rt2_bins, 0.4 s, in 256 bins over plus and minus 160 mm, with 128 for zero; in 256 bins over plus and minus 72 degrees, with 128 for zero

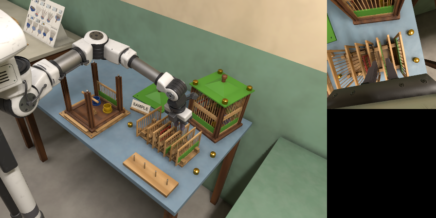R 727 -300 140, 26 -1 -97, -6 -100 0, 24. Base. Camera 13 -725 889, 63 46 -63, 63 -77 7

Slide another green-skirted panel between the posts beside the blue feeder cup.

0 128 127 116 128 128 128 199 128 128 128
